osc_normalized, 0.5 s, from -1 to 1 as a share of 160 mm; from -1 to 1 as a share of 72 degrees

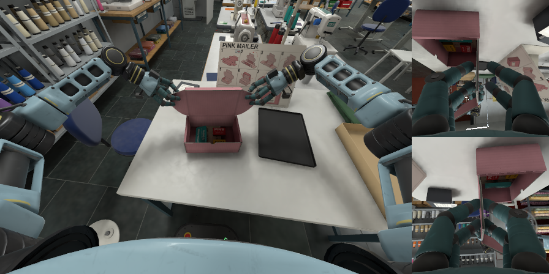R 597 -149 980, -3 74 -67, -100 -2 3, 0, tips 19 -5 130, 19 8 130, -19 8 130, -19 -4 129. L 583 155 981, 10 -74 -67, 99 11 3, 18, tips 19 17 131, 19 -17 131, -19 -17 131, -19 16 131. Base. Head 3 53. Camera 129 4 1331, 60 3 -80, 6 -100 0

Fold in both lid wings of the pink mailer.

[0.000, 0.000, 0.000, 0.000, 0.000, 0.000, 1.00, 0.000, 0.000, 0.000, 0.000, 0.000, 0.000, 0.000, 0.000, 0.000, 0.000, 0.000, 0.000, 0.000, 0.000, 0.000, 0.000, 0.000, 0.000, 0.98, 0.000, -0.043, -0.001, 0.000, 0.036, -0.001, 0.000, 0.026, 0.000, 0.000, -0.030, 0.000, 0.000, 0.000, 0.000, 0.000, 0.000]
